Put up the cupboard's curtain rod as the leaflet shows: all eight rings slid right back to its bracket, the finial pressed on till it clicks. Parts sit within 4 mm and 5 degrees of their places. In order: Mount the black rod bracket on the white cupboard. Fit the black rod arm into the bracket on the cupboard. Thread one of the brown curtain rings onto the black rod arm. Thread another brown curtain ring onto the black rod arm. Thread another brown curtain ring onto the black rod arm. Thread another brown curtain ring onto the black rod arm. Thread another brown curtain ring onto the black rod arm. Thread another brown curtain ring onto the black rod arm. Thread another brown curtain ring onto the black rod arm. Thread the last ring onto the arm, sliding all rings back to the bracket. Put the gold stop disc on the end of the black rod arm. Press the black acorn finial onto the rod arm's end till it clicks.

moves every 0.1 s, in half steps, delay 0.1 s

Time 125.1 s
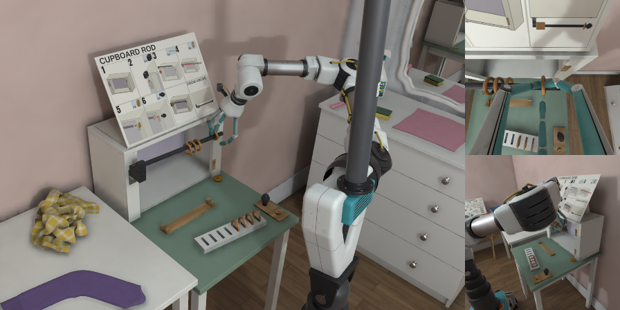C533 R496715619464587534591525533027t500494700i506503700m459523699e609651618

R448494441t500498499i499500500
R450494444t500499499
R465496459t500500499
Rt500501499
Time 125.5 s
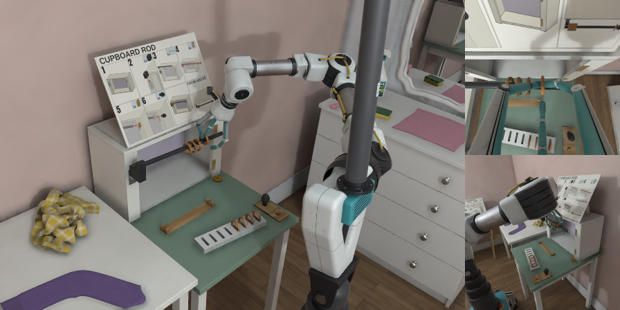C533 R488714610464587534591525533028t500493699i506504700m459523699e598647616

Rt500502500
Rt500501501i499499499
R499498496
Ri498498498
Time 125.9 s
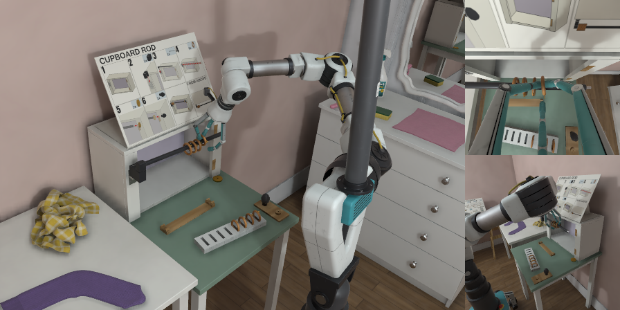C533 R487714609464587534591525533028t500494699i506504700m459523699e595646616

Ri499499499
Ri500499500
Ri500500501
hold
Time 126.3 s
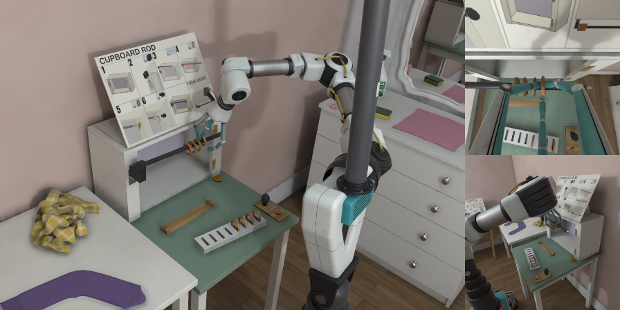C533 R486714608464587534591525533028t500494700i506503699m459523699e595646616

hold
hold
Rt500500499
Rt500497499i504502499m491505500
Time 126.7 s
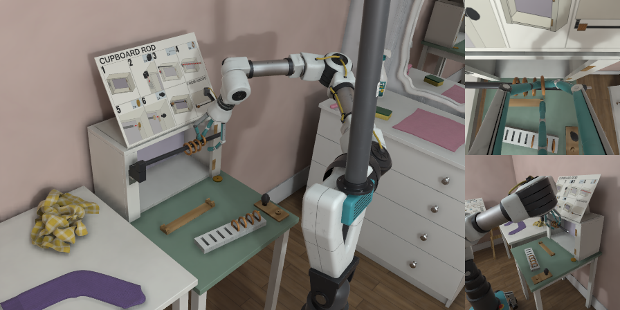C533 R486714608464587534591525533028t500494700i506504700m459523699e595646616

hold
Rt500497499m491505500
Rt500497499i504502499m493504500
Rt500496499i505503500
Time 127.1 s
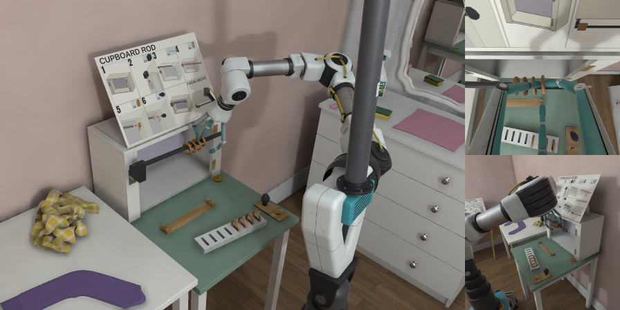C533 R486715608464587534591525533041t500490698i510506699m449529700e595646616

Rt500493501i505503500
Rt500492502i506504501
Rt500492502i505503501
hold
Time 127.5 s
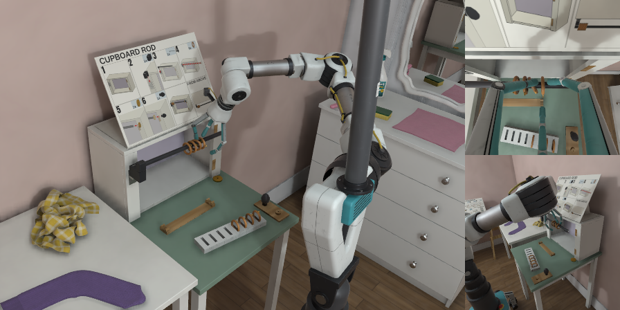C533 R486714608464587534591525533055t500481699i517510699m446531700e595646616

hold
hold
hold
hold
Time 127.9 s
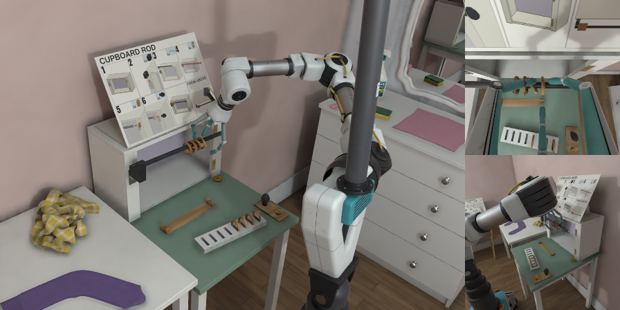C533 R486714608464587534591525533058t500478700i519511700m446531700e595646616

R508478490
R517462482
R531450467499502498500
R545456455495502496500
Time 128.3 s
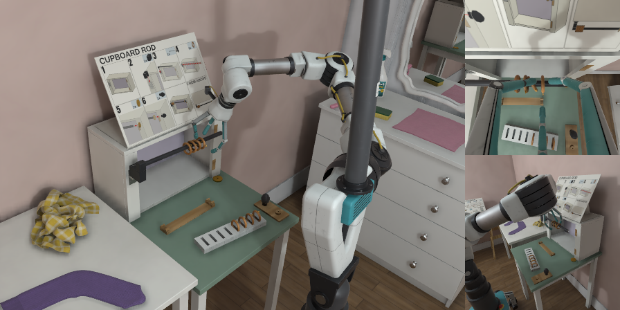C533 R488711607464587534591525533058t500478700i519511700m446531700e596645615

R558480439489504491500
R565510428484506487500e517498500
R561544423483506485500
R552572424482508483500
